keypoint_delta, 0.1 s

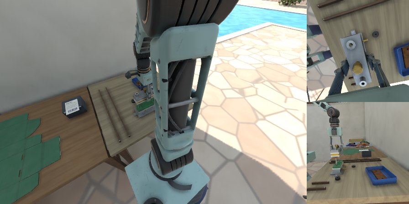R -48 475 448, 0 100 -1, -53 0 85, 57. Camera 625, 0 77 64, 100 0 0

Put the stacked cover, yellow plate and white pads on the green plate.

R500503500498500504502500496
